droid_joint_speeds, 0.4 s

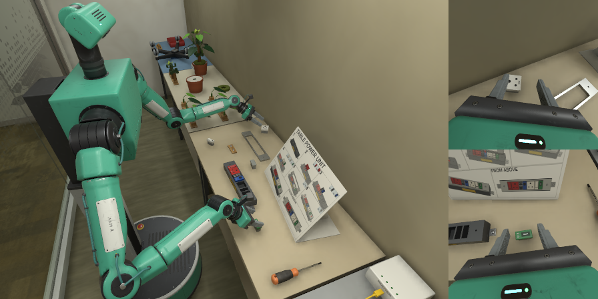R joints 2 45 -25 115 -158 51 28, 556 -292 80, 69 17 -70, 24 -97 0, 60. L joints 25 20 4 69 55 -53 133, 767 389 87, 75 -36 -56, -43 -90 0, 60. Torso joints 735. Base. Camera 362 -911 942, 10 78 -62, 99 -16 -4

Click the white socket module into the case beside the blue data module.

[0.00, 0.00, 0.00, 0.00, 0.00, 0.00, 0.00, 0.45, 0.08, 0.00, 0.03, -0.19, -0.02, 0.10, -0.05, 0.45, 0.000, 0.000, 0.000, 0.000]
